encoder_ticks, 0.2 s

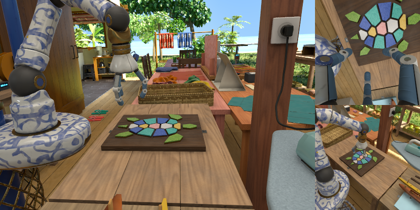R joints -78 28 -95 122 39 67 11, 400 27 164, 2 12 -99, 69 -72 -8, 82, tips 0 -49 146, 42 24 147, -42 24 147. Torso joints 507. Base. Camera 578 -705 348, -10 95 -28, 100 9 -4
1162,2370,966,3438,2489,2815,2170,82,0,-49,146,42,24,147,-42,24,147,507,0,0,2048

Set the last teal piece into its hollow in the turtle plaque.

1091,2365,887,3445,2465,2842,2180,82,0,-49,146,43,25,147,-42,24,147,507,0,0,2048
